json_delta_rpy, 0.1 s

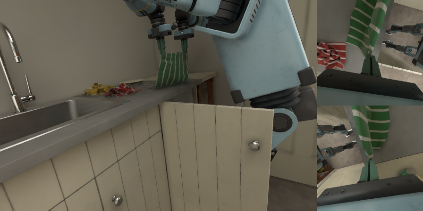R 359 -146 1097, 1 2 -100, 100 -6 1, 3. L 372 92 1098, 0 -9 -100, -100 4 0, 3. Base. Camera -90 838 1064, 56 -79 -26, -83 -55 -12

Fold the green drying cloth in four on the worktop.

{"right": {"position": {"x": -4.2, "y": 1.8, "z": -5.1}, "rotation": {"roll": 0.0, "pitch": -0.1, "yaw": -0.2}, "grip": 0.00}, "left": {"position": {"x": -2.2, "y": 1.6, "z": -4.4}, "rotation": {"roll": 0.0, "pitch": 0.0, "yaw": -0.8}, "grip": 0.05}}
